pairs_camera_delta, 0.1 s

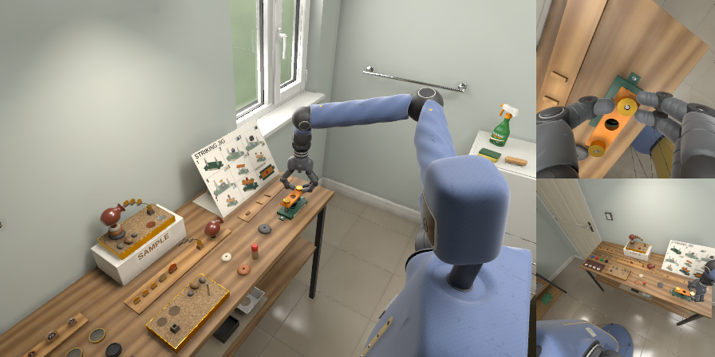R 135 49 1527, 0 82 58, 99 7 -10, 30, tips 0 -27 158, 15 25 160, -15 25 160. Base. Camera 995, 0 -82 -58

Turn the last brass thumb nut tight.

position x=+1 y=+1 z=+0 rotation rx=-0.1 ry=-18.8 rz=-13.3 grip=-3 thumb thumb_x=+0 thumb_y=+4 thumb_z=+0 index index_x=+0 index_y=-2 index_z=+0 middle middle_x=+0 middle_y=-2 middle_z=+0 | base forward=+0 left=+0 turn_left=+0.0
